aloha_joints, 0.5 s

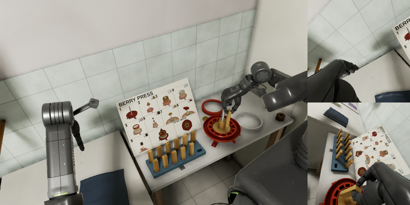R joints 39 63 -24 121 84 -78 -7, 396 -244 211, 0 0 -100, 63 78 0, 1, tips 15 34 124, 16 55 126, 7 45 63, -10 43 56, -22 42 51. L joints 78 57 -44 87 65 -90 19, 551 391 338, 0 0 -100, -100 0 0, 96, tips 15 12 123, 21 -106 124, 4 -106 125, -13 -107 122, -28 -104 102. Torso joints 316. Base. Camera -66 387 883, 69 -37 -62, -54 -83 -10
[1.363, 0.987, -0.760, 1.513, 1.133, -1.569, 0.339, 1.00, 0.015, 0.012, 0.123, 0.021, -0.106, 0.124, 0.004, -0.106, 0.125, -0.013, -0.107, 0.122, -0.028, -0.104, 0.102, 0.679, 1.092, -0.416, 2.121, 1.465, -1.369, -0.122, 0.01, 0.015, 0.034, 0.124, 0.016, 0.055, 0.126, 0.007, 0.045, 0.063, -0.010, 0.043, 0.056, -0.022, 0.042, 0.051, 0.316, 0.000, 0.000, 0.000]

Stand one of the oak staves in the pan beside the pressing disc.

[1.363, 0.986, -0.760, 1.513, 1.132, -1.569, 0.339, 1.00, 0.015, 0.012, 0.123, 0.021, -0.106, 0.124, 0.004, -0.106, 0.125, -0.013, -0.107, 0.122, -0.028, -0.104, 0.102, 0.757, 1.063, -0.411, 1.782, 1.728, -1.559, -0.757, 0.00, 0.018, 0.049, 0.119, 0.018, 0.041, 0.120, 0.007, 0.045, 0.063, -0.010, 0.044, 0.055, -0.022, 0.042, 0.051, 0.316, 0.000, 0.000, 0.000]
